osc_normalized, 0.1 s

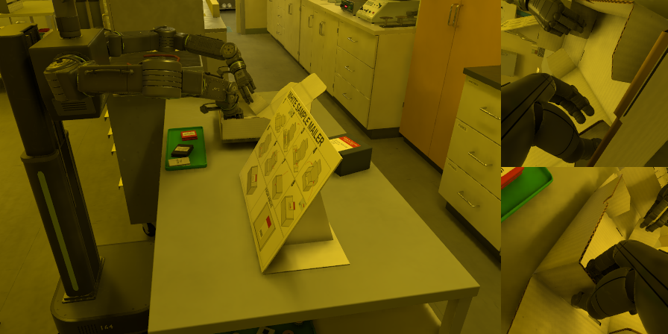R 536 -75 34, 20 -11 -97, 13 99 -8, 0, tips 12 33 104, 20 42 104, 5 43 105, -8 36 47, -18 35 43. L 626 160 66, 43 -11 -89, 12 99 -6, 27, tips 13 -20 105, 20 -59 105, 5 -59 105, -8 -34 55, -18 -33 50. Base. Camera 404 -1365 621, 12 86 -49, 99 -15 -2

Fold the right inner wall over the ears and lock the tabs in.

[0.000, 0.000, 0.000, 0.000, 0.000, 0.000, 0.99, 0.000, 0.000, 0.000, 0.000, 0.000, 0.000, 0.000, 0.000, 0.000, 0.000, 0.000, 0.000, 0.000, 0.000, 0.000, 0.000, 0.000, 0.000, 0.000, 0.000, 0.000, 0.45, 0.001, -0.024, 0.000, 0.000, 0.018, 0.000, 0.000, 0.018, 0.000, 0.000, 0.000, 0.000, 0.000, 0.000, 0.000, 0.000, 0.000, 0.000]
